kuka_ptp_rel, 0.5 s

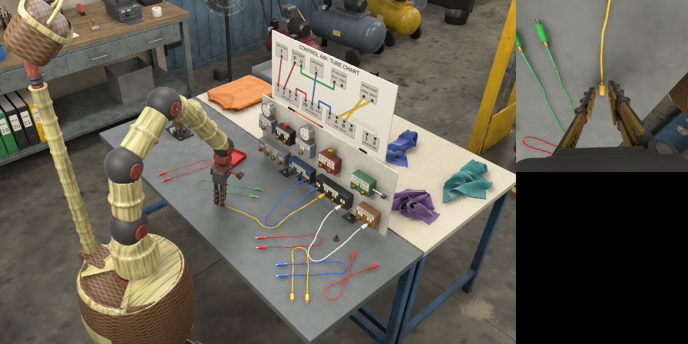R joints -4 8 41 96 9 36 -110, 524 59 43, -3 9 -100, -96 -27 0, 26. Torso joints 169. Base. Camera -584 -1046 1394, 61 50 -61, 62 -78 -2

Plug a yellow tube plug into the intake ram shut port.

PTP_REL {A1 -0.02, A2 0.32, A3 -0.03, A4 -0.22, A5 -0.21, A6 0.08, A7 0.11}
